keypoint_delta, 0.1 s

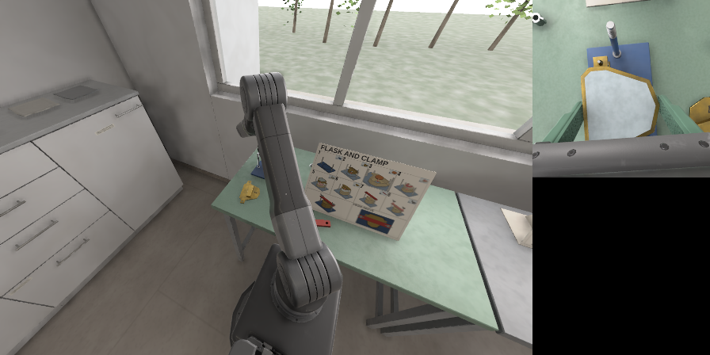R 38 624 693, 34 93 -16, -43 0 -90, 95. Base. Camera 1564, 0 73 68, 100 0 0

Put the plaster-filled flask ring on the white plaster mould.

R499505500497499490506500508 B500500500
